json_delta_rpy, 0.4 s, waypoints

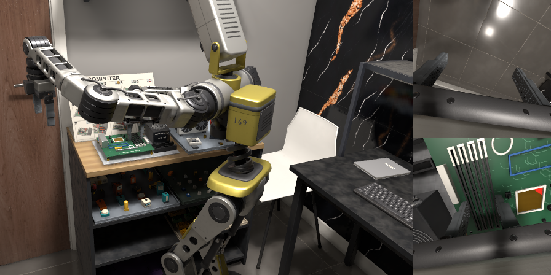R 508 -88 48, 0 0 -100, 56 83 0, 43. L 433 443 332, 0 0 -100, -92 39 0, 110. Base. Camera -513 1184 798, 42 -81 -41, -87 -49 7

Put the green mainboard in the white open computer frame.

{"right": {"position": {"x": -0.3, "y": -0.1, "z": -4.1}, "rotation": {"roll": 0.7, "pitch": -0.3, "yaw": 0.0}, "grip": 0.30}, "left": {"position": {"x": -0.4, "y": 0.0, "z": 0.2}}}
